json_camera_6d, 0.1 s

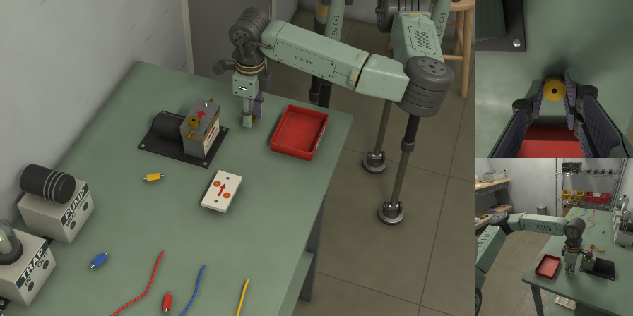R 29 -99 1456, 2 66 75, 35 -71 62, 24. Base. Camera 1057, -2 -66 -75
{"arm": {"position": [0.029, -0.099, 1.456], "rotation": [-0.936, -0.253, 0.244, 0.352, -0.706, 0.615], "gripper": 0.024}, "base": [0.000, 0.000, 0.000]}

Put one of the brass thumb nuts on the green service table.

{"arm": {"position": [0.029, -0.095, 1.461], "rotation": [-0.934, -0.257, 0.248, 0.357, -0.703, 0.615], "gripper": 0.021}, "base": [0.000, 0.000, 0.000]}
